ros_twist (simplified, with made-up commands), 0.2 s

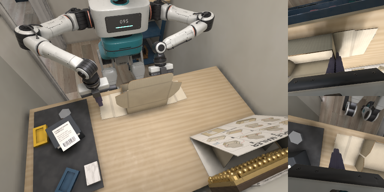R 501 -227 54, 1 1 -100, -8 100 1, 0. L 517 129 28, 60 -1 -80, 2 100 0, 2. Base. Camera 938 -168 751, -50 21 -84, 31 95 6

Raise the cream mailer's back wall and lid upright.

right_twist: {linear: {x: -0.017, y: -0.132, z: -0.121}, angular: {x: 0.01, y: 0.04, z: 0.01}}
right_gripper: {position: 0.000}
left_twist: {linear: {x: 0.000, y: 0.000, z: 0.000}, angular: {x: 0.00, y: 0.00, z: 0.00}}
left_gripper: {position: 0.000}
cmd_vel: {linear: {x: 0.000, y: 0.000}, angular: {z: 0.00}}
